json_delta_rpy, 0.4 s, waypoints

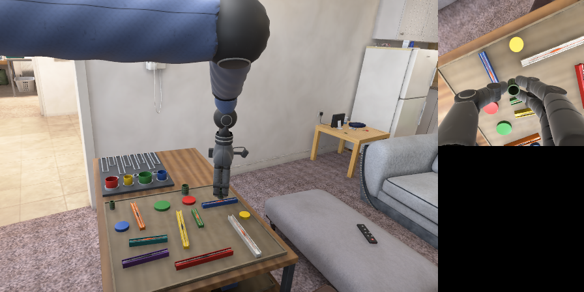R 763 -503 109, 0 -1 -100, -89 -45 1, 13, tips 0 -17 176, 15 17 178, -15 19 177. Base. Camera -41 -923 616, 82 45 -35, 49 -87 5

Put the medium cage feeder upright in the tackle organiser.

{"arm": {"position": {"x": 37.2, "y": 140.5, "z": 0.2}, "rotation": {"roll": 0.2, "pitch": 0.3, "yaw": -6.4}, "grip": 0.00, "thumb": {"thumb_x": 0.0, "thumb_y": 6.2, "thumb_z": -2.0}, "index": {"index_x": 0.0, "index_y": -5.8, "index_z": -1.9}, "middle": {"middle_x": 0.0, "middle_y": -5.6, "middle_z": -2.0}}, "base": {"forward": 0.1, "left": 0.1, "turn_left": 0.0}}
